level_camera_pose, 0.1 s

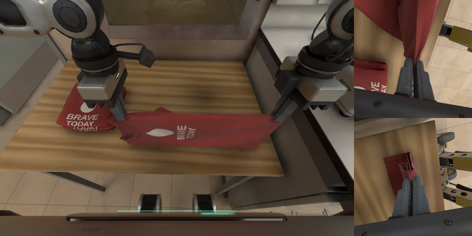R 247 291 204, 0 99 -13, -1 -13 -99, 3. L -137 290 208, 0 99 -12, -1 -12 -99, 4. Base. Head 0 56. Camera 1201, 0 83 56, 100 0 0
R562573301500599487499487401003 L466573302500599488499488401004 B500500500 E500500

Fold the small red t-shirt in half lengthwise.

R562572299500599486499486401000 L466572300500599486499486401000 E499499
